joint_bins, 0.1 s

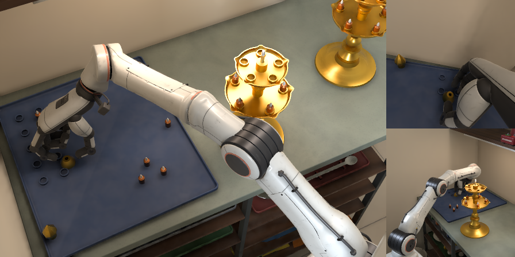R joints -14 50 50 19 82 -77, 725 344 24, -27 18 -95, 48 88 3, 26, tips 23 33 154, 24 99 156, 9 62 106, -14 57 94, -30 55 85. Torso joints 283. Base. Camera -40 506 1182, 46 -34 -82, -60 -80 -1

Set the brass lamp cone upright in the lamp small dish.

128 128 131 130 125 127 48 128 128 128 128 128 128 128 128 128 128 128 128 128 128 128 128 128 128 128
